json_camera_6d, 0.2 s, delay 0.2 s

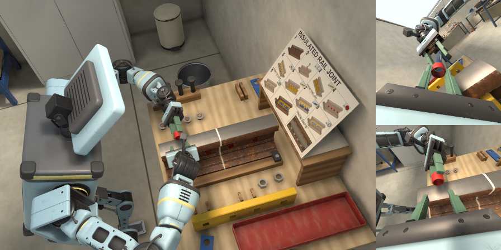R -31 85 1267, -12 -27 96, 97 -25 5, 48. L -41 31 1311, 25 76 -60, -39 65 65, 31. Base. Camera 1316, -12 -60 -79
{"right": {"position": [-0.031, 0.085, 1.267], "rotation": [-0.227, -0.929, -0.291, 0.967, -0.251, 0.049], "gripper": 0.048}, "left": {"position": [-0.041, 0.031, 1.311], "rotation": [-0.887, -0.074, -0.456, -0.390, 0.649, 0.653], "gripper": 0.031}, "base": [0.000, 0.000, 0.000]}

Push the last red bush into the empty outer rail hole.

{"right": {"position": [-0.033, 0.062, 1.291], "rotation": [-0.227, -0.929, -0.293, 0.967, -0.251, 0.046], "gripper": 0.048}, "left": {"position": [-0.041, 0.031, 1.311], "rotation": [-0.887, -0.075, -0.456, -0.391, 0.649, 0.653], "gripper": 0.018}, "base": [0.000, 0.000, 0.000]}
